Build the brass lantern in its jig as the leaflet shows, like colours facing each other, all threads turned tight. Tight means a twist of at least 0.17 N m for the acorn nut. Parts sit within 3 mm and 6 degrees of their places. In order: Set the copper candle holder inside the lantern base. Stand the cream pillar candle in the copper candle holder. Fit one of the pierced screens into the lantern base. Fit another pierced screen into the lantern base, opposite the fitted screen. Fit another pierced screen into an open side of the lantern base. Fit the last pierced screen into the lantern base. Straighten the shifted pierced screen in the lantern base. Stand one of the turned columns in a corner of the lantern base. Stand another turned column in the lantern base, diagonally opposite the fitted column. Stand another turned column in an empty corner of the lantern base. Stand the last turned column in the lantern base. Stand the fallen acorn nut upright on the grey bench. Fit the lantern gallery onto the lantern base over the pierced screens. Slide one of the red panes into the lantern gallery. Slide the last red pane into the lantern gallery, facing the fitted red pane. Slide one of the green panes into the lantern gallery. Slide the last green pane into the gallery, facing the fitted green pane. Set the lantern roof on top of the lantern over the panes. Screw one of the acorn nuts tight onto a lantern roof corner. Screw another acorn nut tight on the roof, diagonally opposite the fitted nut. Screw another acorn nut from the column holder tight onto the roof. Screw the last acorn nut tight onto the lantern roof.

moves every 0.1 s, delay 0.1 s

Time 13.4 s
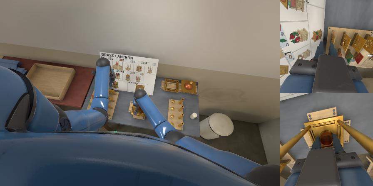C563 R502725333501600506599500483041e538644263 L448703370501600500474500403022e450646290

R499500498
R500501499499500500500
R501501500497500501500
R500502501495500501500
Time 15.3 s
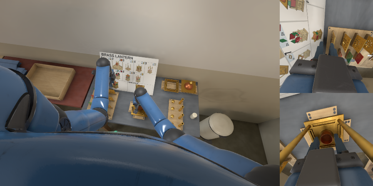C563 R501721333500600500599500483052e538643264 L448703370501600500474500403022e450646290

R504455499
R514454497
R525460495500500500503
R538474493
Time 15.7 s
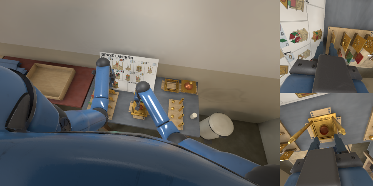C563 R506704332499600501599501483052e541645261 L448703370501600500474500403022e451646290

R547488492
R552499491
R552504491500500499503
R552505491
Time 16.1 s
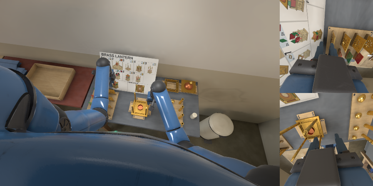C563 R526700328499600501599501483055e549648253 L448703370501600500474500403022e450646290

R552505491
R552506491
R551506491
R551505492
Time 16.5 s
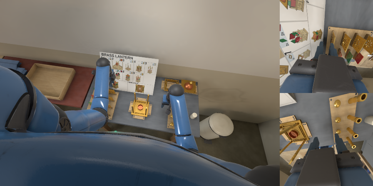C563 R549702324499600501599501483055e554650245 L448703370501600500474500403022e450646290

R552505492
R552505492
R552505491
R552505491
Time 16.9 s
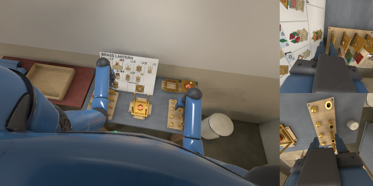C563 R575704320499600501599501483055e558650242 L448703370501600500474500403022e450646290

R551506492
R548509493
R542513493
R527517495
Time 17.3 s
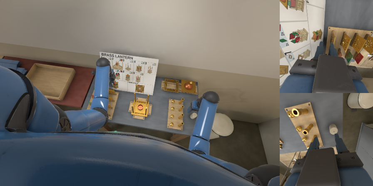C563 R594708317499600501599501483055e560650243 L448703370501600500474500403022e450646290

R513517498
R505510500
R501503500
hold
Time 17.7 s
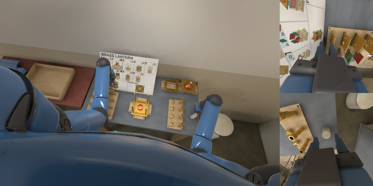C563 R599713316500600501599500483055e562650245 L448703370501600500474500403022e450646290

R499500500
hold
hold
hold
hold
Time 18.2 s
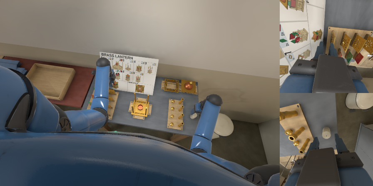C563 R599714316500600501599500483055e562650245 L448703370501600500474500403022e450646290

R500506500
R500513499499500500500
R500517499
R500519500
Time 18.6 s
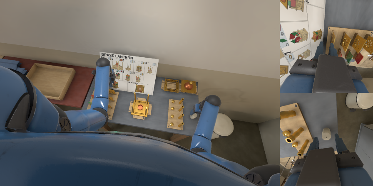C563 R599717316500600500599500483055e562649245 L448703370501600500474500403022e450646290

R500518500
R500514500
R500507500
hold
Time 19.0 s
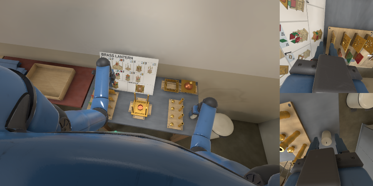C563 R599725316500600500599500483055e563649246 L448703370501600500474500403022e450646290

hold
R500499500500500500472
hold
hold
R500500500
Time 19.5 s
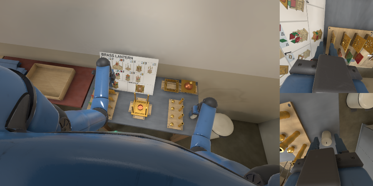C563 R599725316500600500599500483046e563649247 L448703370501600500474500403022e450646290

hold
hold
hold
R500500500500500500494
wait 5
R500490500
R500477500
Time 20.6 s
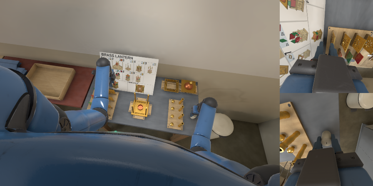C563 R599724316500600500599500483033e563649246 L448703370501600500474500403022e450646290

R498463500
R493453500
R482453502
R469461505
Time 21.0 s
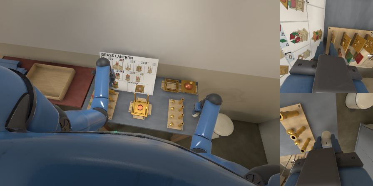C563 R598709316500600500599500483033e562650244 L448703370501600500474500403022e450646290

R457476507
R450489508
R446497509
R446501510
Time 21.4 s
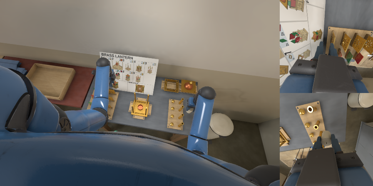C563 R581698319501600500599499483033e559650243 L448703370501600500474500403022e450646290

R446504509
R446505509
R446506509
R446507509
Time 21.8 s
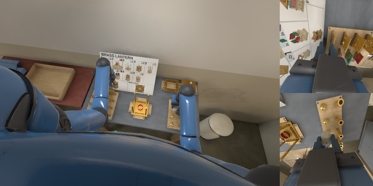C563 R557699323501600500599499483033e556650244 L448703370500600500474500403022e450646290

R446508509
R446508510
R446508509
R446508509
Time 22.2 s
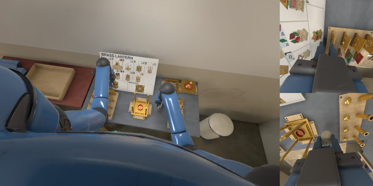C563 R533702327501600500599499483033e551649250 L448703370500600500474500403022e450646290

R447509509
R449510509
R459512507
R471515505
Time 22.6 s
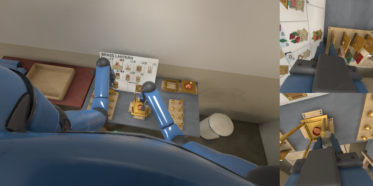C563 R510706331501600500599499483033e543646259 L448703370500600500474500403022e450646290

R484516503
R493515501
R498509499
R499502500
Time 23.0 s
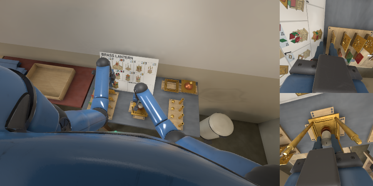C563 R502713333500600500599500483033e539644263 L448703370501600500474500403022e451646290

hold
hold
hold
hold
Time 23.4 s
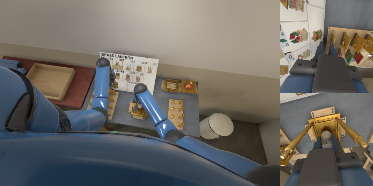C563 R501714333500600500599500483033e539644263 L448703370501600500474500403022e450646290

hold
R501501499
R501503499
R500504499
R500504500
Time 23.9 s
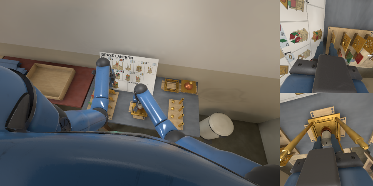C563 R502715333500600500599500483033e539644263 L448703370501600500474500403022e450646290

R500504500
R500504500
R500504500
R500504500
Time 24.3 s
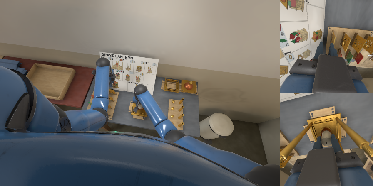C563 R502717333500600500599500483033e539644263 L448703370501600500474500403022e450646290

R500504500
R500505500
R500505499
R500504499
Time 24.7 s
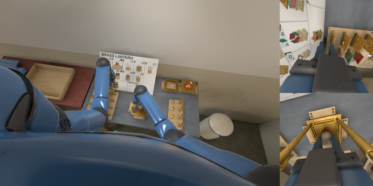C563 R502719333500600500599500483033e539643264 L448703370501600500474500403022e450646290

R500503500
R500501500
hold
hold
R500500500500500500511
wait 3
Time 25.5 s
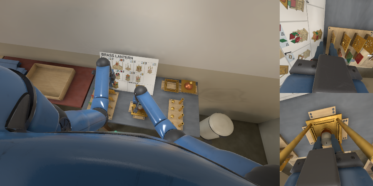C563 R502720333500600500599500483033e538643264 L448703370501600500474500403022e450646290

hold
hold
hold
hold
R500491499
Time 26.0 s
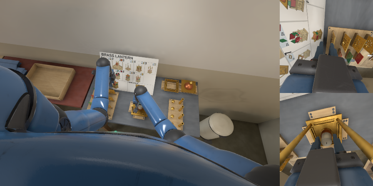C563 R502720333500600500599500483044e538643264 L448703370501600500474500403022e450646290

R501480499
R508469498500502500500
R518464496500505500490
R531471491500508500500
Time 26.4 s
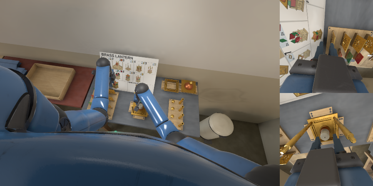C563 R504710332500600500598500481044e540644262 L448703370501600500474500403022e451646290

R543481489500511500500
R548489488499513499500 L500499500500500501500
R550494489499513499500
R550496492500513500500 L500500500
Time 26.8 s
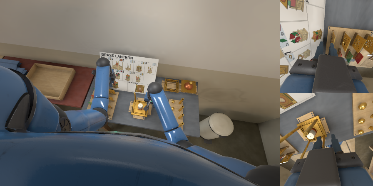C563 R523702327500600500594500465034e548648253 L448703370500600500474500403022e450646290

R550496495500514500500
R550495500500515499500
R550494505500515499500
R550495511500514499500
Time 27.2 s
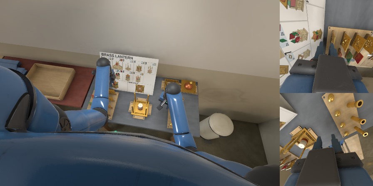C563 R545700326499600500584500445034e553649247 L448703370500600500474500403022e450646290

R548495517500514499500
R545495523500514499500
R542495528500514499500
R540495531500513499500
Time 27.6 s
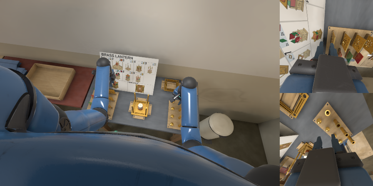C563 R566698334500600500570500428034e557648254 L448703370500600500474500403022e450646290

R539495532500513500500
R537499531500512500500
R534504528501511499500
R523510519501508499500
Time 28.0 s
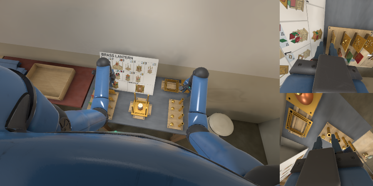C563 R583697348500600500555500416034e564642269 L448703370500600500474500403022e450646290

R510513509
R503509503500501500500
R500503500
hold
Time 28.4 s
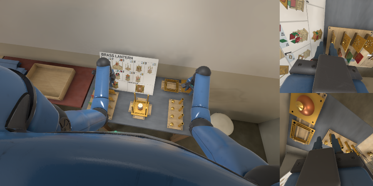C563 R587701352500600500550500413034e567639275 L448703370500600500474500403022e450646290

hold
B499499501
B493495507
B481488517
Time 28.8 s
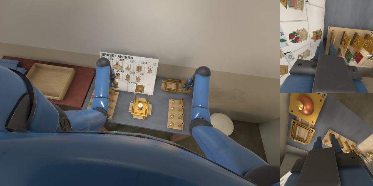C563 R587701352500600500550500413034e567639275 L448703370500600500474500403022e451646290

B471482526
B468481529
B473484524
B485491513
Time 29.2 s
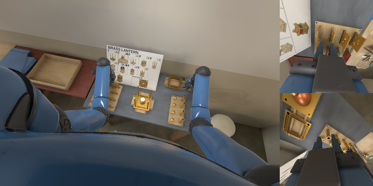C563 R587701352500600500550500413034e567639277 L448703370500600500474500403022e451646293

hold
hold
hold
hold
